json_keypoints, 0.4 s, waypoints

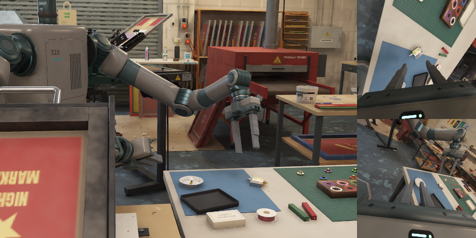R 513 -71 117, 6 91 -40, 91 11 39, 21. L 720 213 114, 29 -45 -85, 85 -29 45, 66. Camera 1078 -1106 502, -42 88 -21, 90 43 2
{"right": {"points": [505.8, -180.3, 165.2, 494.3, -73.1, 108.6, 532.1, -68.4, 124.9]}, "left": {"points": [684.5, 266.7, 215.2, 756.1, 200.7, 132.9, 683.5, 225.9, 94.5]}}

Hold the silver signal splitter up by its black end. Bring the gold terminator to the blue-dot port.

{"right": {"points": [593.9, -58.7, 120.5, 559.5, 35.5, 51.3, 600.4, 42.0, 52.3]}, "left": {"points": [773.5, 234.5, 158.5, 814.9, 172.9, 54.9, 729.2, 178.0, 53.2]}}
